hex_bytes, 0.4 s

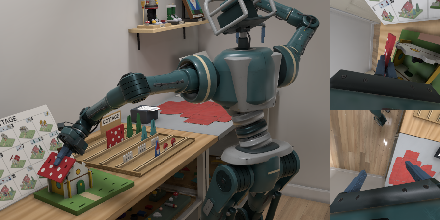R 408 252 2197, 0 100 1, -100 0 8, 110. L -395 578 1469, -48 64 -60, 40 77 51, 6. Base. Camera 1510, -1 26 97, 100 3 0

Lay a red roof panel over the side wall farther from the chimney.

8008008008008008000007FB88B7F9800800800FFF800800800
